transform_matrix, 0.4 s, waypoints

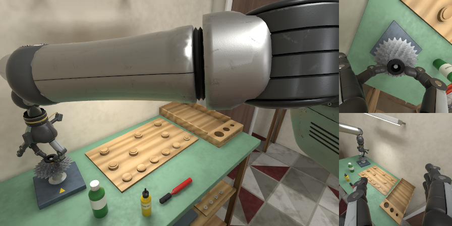R 512 -112 537, 51 81 -28, 85 -43 31, 126, tips 0 -75 145, 23 74 147, 0 74 147, -23 74 147. L 484 670 131, 0 0 -100, -52 -85 0, 34, tips 0 27 129, 23 -103 129, 0 -25 131, -23 -102 129. Base. Camera -116 427 603, 84 -24 -49, -27 -96 2
right matrix: -0.136 0.847 0.514 0.512 0.397 -0.429 0.811 -0.112 0.908 0.314 -0.278 0.537; gripper: 0.126; thumb: 0.000 -0.075 0.145; index: 0.023 0.074 0.147; middle: 0.000 0.074 0.147; ring: -0.023 0.074 0.147
left matrix: 0.853 -0.522 0.000 0.484 -0.522 -0.853 0.000 0.670 0.001 0.000 -1.000 0.131; gripper: 0.034; thumb: 0.000 0.027 0.129; index: 0.023 -0.103 0.129; middle: 0.000 -0.025 0.131; ring: -0.023 -0.102 0.129
base: 0.000 0.000 0.000

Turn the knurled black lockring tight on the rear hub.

right matrix: -0.136 0.847 0.514 0.512 0.396 -0.429 0.812 -0.111 0.908 0.314 -0.277 0.537
left matrix: 0.722 -0.692 0.003 0.485 -0.692 -0.722 0.005 0.670 -0.001 -0.006 -1.000 0.131; gripper: 0.019; thumb: 0.000 0.025 0.127; index: 0.023 -0.098 0.133; middle: 0.000 -0.019 0.128; ring: -0.023 -0.096 0.134
